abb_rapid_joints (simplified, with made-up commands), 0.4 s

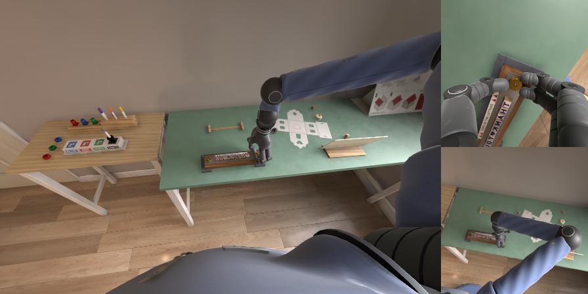R joints 102 48 -121 126 -68 -6 -33, 580 -259 829, 0 0 -100, -95 -30 0, 19, tips 0 -22 158, 15 20 160, -15 20 160. Torso joints 688. Base. Camera 131 -17 1497, 62 -8 -78, -14 -99 0
MoveAbsJ [101.6,48.2,-120.6,126.2,-67.8,-6.4,-32.8], v10, fine, tool0;
g_MoveTo 19.3;
Set_thumb [0.0,-22.0,158.5];
Set_index [15.2,19.7,159.9];
Set_middle [-15.2,20.1,160.4];
Set_torso [687.7];
Set_base [0.0,0.0,0.0];

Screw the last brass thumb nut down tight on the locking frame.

MoveAbsJ [103.1,47.3,-122.6,126.4,-66.5,-6.0,-72.9], v20, fine, tool0;
g_MoveTo 16.2;
Set_thumb [0.0,-21.4,158.7];
Set_index [15.2,16.2,159.9];
Set_middle [-15.2,15.1,160.4];
